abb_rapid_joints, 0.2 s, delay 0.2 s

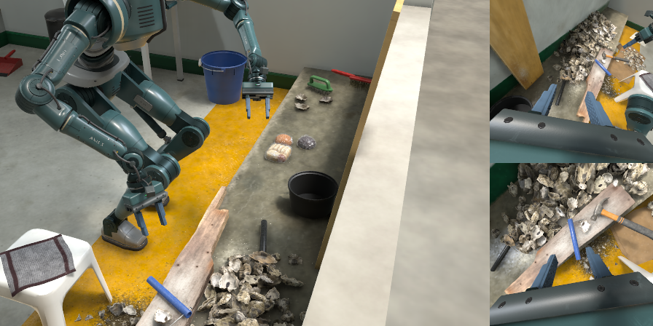R joints -10 71 -31 95 39 -41 -120, 341 -489 483, 32 -15 -94, -44 -90 0, 55. L joints 58 44 -94 94 -82 17 -41, 477 55 601, 29 -75 -60, -93 -36 0, 55. Torso joints 203. Camera 943 -1464 1453, -27 79 -55, 94 33 2
T_ROB_R: MoveAbsJ [-9.8,70.7,-31.5,95.4,39.3,-40.5,-119.7], vmax, fine, tool0;
T_ROB_R: g_MoveTo 54.7;
T_ROB_L: MoveAbsJ [57.9,43.6,-93.6,93.9,-81.5,17.0,-41.0], vmax, fine, tool0;
T_ROB_L: g_MoveTo 54.9;
Set_torso [203.0];

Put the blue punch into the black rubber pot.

T_ROB_R: MoveAbsJ [-10.1,71.3,-31.2,96.1,39.6,-40.7,-119.5], vmax, fine, tool0;
T_ROB_L: MoveAbsJ [58.5,43.8,-93.8,94.6,-82.2,17.2,-39.9], vmax, fine, tool0;
Set_torso [162.6];
